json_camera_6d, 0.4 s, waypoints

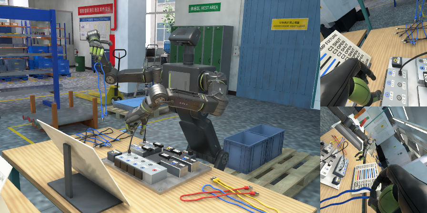R -349 -244 1632, -9 98 -19, 50 -13 -86, 0, tips 17 38 107, 19 51 109, 7 45 62, -10 43 56, -22 42 51. L -103 109 1262, 3 87 50, 98 7 -17, 15, tips 15 -26 124, 15 -68 125, 6 -43 74, -10 -40 66, -21 -39 60. Base. Camera 612, 3 -97 -23
{"right": {"position": [-0.349, -0.244, 1.632], "rotation": [0.861, 0.171, 0.479, 0.501, -0.126, -0.856], "gripper": 0.000, "thumb": [0.017, 0.038, 0.107], "index": [0.019, 0.051, 0.109], "middle": [0.007, 0.045, 0.062], "ring": [-0.010, 0.043, 0.056], "little": [-0.022, 0.042, 0.051]}, "left": {"position": [-0.103, 0.109, 1.262], "rotation": [0.178, -0.496, 0.850, 0.984, 0.066, -0.167], "gripper": 0.015, "thumb": [0.015, -0.026, 0.124], "index": [0.015, -0.068, 0.125], "middle": [0.006, -0.043, 0.074], "ring": [-0.010, -0.040, 0.066], "little": [-0.021, -0.039, 0.060]}, "base": [0.000, 0.000, 0.000]}

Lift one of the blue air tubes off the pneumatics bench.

{"right": {"position": [-0.296, -0.182, 1.579], "rotation": [0.820, 0.049, 0.570, 0.571, 0.005, -0.821], "gripper": 0.000, "thumb": [0.019, 0.049, 0.101], "index": [0.021, 0.041, 0.102], "middle": [0.007, 0.046, 0.062], "ring": [-0.011, 0.043, 0.056], "little": [-0.022, 0.042, 0.051]}, "left": {"position": [-0.119, 0.108, 1.284], "rotation": [0.201, -0.512, 0.835, 0.979, 0.073, -0.191], "gripper": 0.015, "thumb": [0.015, -0.026, 0.124], "index": [0.015, -0.068, 0.125], "middle": [0.006, -0.043, 0.074], "ring": [-0.010, -0.040, 0.066], "little": [-0.021, -0.039, 0.060]}, "base": [0.000, 0.000, 0.000]}
